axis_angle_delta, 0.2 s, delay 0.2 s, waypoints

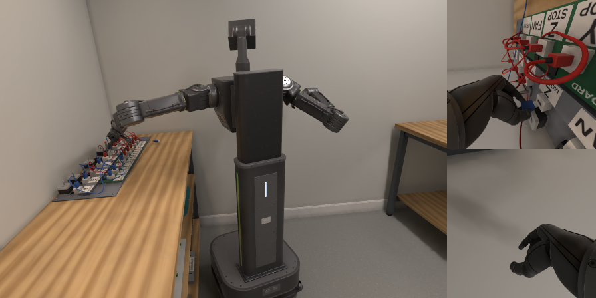R 344 -495 138, 51 -52 -68, 78 61 12, 17, tips 13 19 104, 13 60 105, 5 36 62, -8 34 55, -18 33 50. L 411 658 67, 21 68 -71, -96 28 -1, 7, tips 13 -26 104, 13 -53 106, 6 -37 55, -8 -35 49, -18 -34 45. Base. Camera -1099 488 526, 89 -29 -36, -33 -94 -6

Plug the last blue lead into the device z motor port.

right position: 0.1 0.0 0.0; rotation: -0.60 0.50 0.63 0.2; gripper: 1.6; thumb: 0.0 0.0 0.0; index: 0.0 0.1 0.0; middle: 0.0 0.0 0.0; ring: 0.0 -0.1 -0.1; little: 0.1 0.0 -0.1
left position: -0.1 0.0 0.1; gripper: 0.0; thumb: 0.0 -0.5 -0.1; index: 0.0 0.5 -0.1; middle: 0.0 0.0 0.1; ring: 0.0 0.0 0.1; little: 0.0 0.0 0.0
base: 0.1 0.0 0.0
